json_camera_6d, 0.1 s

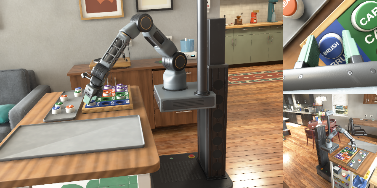R -280 31 1453, -40 77 49, 47 -29 83, 45. Base. Camera 1291, -7 -95 -29
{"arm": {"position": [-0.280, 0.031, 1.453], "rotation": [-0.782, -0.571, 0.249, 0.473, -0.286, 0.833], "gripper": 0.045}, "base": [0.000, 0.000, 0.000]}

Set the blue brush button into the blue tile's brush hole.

{"arm": {"position": [-0.281, 0.036, 1.455], "rotation": [-0.786, -0.569, 0.243, 0.466, -0.286, 0.837], "gripper": 0.055}, "base": [0.000, 0.000, 0.000]}
